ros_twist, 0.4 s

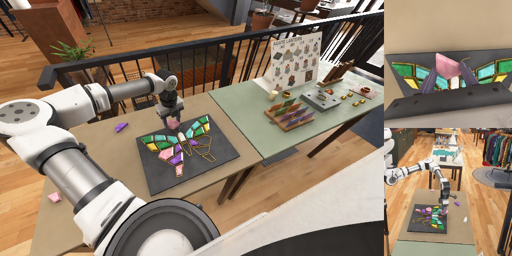R 704 -131 66, 0 0 -100, 20 -98 0, 55. Base. Camera 241 -31 574, 59 -26 -76, -40 -92 0

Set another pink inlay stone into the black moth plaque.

twist: {linear: {x: -0.206, y: -0.187, z: -0.003}, angular: {x: 0.00, y: 0.01, z: 0.87}}
gripper: {position: 0.044}
cmd_vel: {linear: {x: 0.000, y: 0.000}, angular: {z: 0.000}}
